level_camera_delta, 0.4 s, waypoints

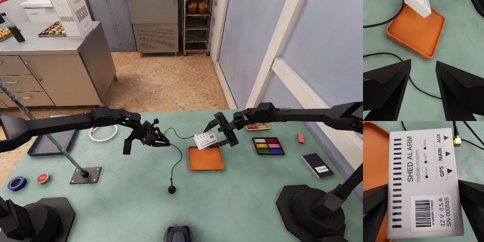R 121 588 445, -72 70 -1, -42 -42 80, 59. L -58 538 384, 75 66 -8, 29 -42 -86, 24. Head -3 47. Camera 668, 0 73 68, 100 0 0

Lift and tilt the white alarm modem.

R483493471519479508490 L530490512475484499500 E499500
